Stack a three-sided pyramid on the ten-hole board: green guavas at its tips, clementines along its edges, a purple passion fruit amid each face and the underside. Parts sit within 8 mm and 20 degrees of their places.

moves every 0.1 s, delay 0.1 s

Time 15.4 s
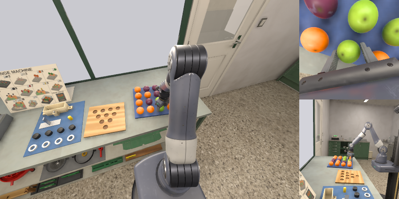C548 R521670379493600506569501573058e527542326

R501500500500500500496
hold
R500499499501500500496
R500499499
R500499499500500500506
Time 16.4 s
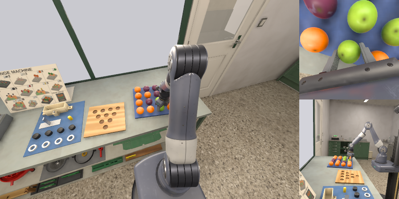C548 R522668379493600506569500573053e527542325

R484464499
R469467498
R455478497501499501500
R447488497
R445494498
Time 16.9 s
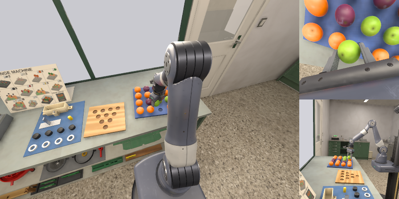C548 R509654378493600507568500573053e521536315

R446497498500499502500
R446499497
R446500497501500502500
R445500497
R446499497501499501500
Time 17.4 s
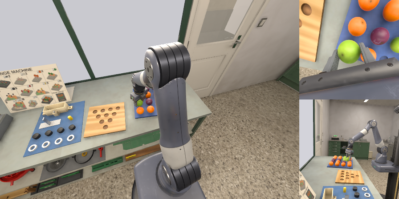C548 R479652377492599508568500574053e509538315

R446499497
R447499497501499502500
R447499497
R446499497
R446499497500499501500
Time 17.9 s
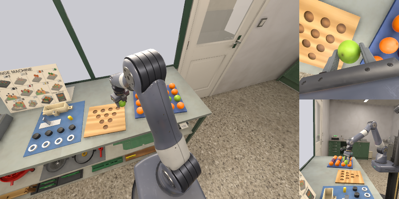C548 R449652376490599509567500574053e495543316

R447499497501499502500
R447499497
R447499497501499501500
R448500497
R449501498501499502500
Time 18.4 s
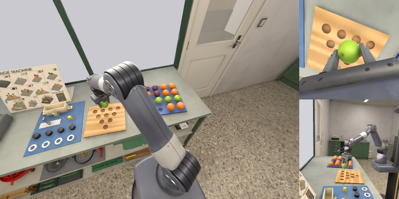C548 R418652375489599510566499575053e480554318

R455503498
R468505498
R482506498
R493503499
hold
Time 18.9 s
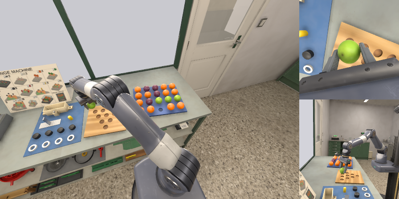C548 R397655374488599511565500576053e468567319

hold
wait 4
R502498500
hold
hold
hold
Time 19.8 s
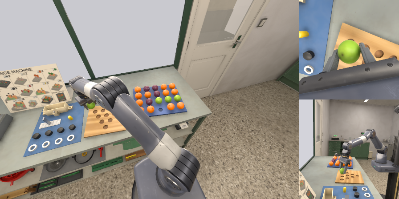C548 R397655374487599511565500576053e467567319

R502507500
R502516500
R502523501500499501500
R501524501
R501521500
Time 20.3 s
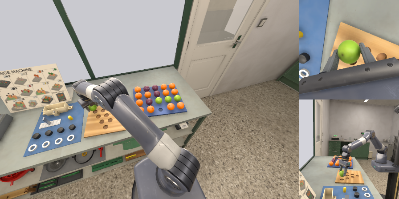C548 R397663375487599511564500576053e466569320

R501514499
R502507499
R502504499500500500513
hold
hold
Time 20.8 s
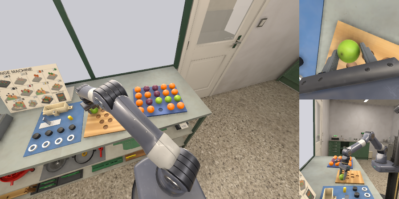C548 R398670374487599511564500576060e465573321

hold
hold
hold
R502492499
R504484498
R511474497
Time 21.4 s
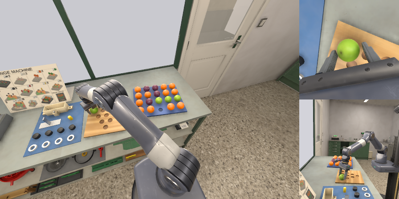C548 R398667374487599511564500576066e465572321

R520468496500500500504
R534473496500501499500
R546481497499501499500
R551489498499500499500
R554494498499500498500
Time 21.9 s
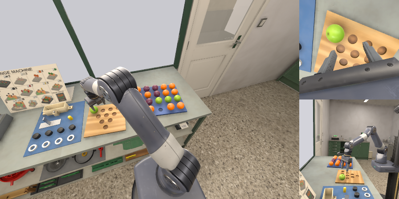C548 R414655373487599510565500576070e476557318

R553497498499501498500
R553498499
R553498499499501499500
R554498499499501498500
R553499499499500498500
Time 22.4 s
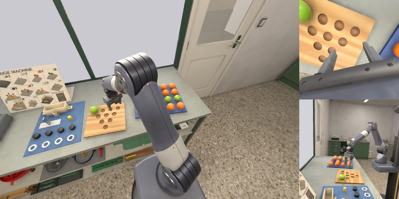C548 R443654372490599509566500575070e491545315

R554499499499500498500
R553499499
R552500499499501499500
R550501499499501498500
R546503500
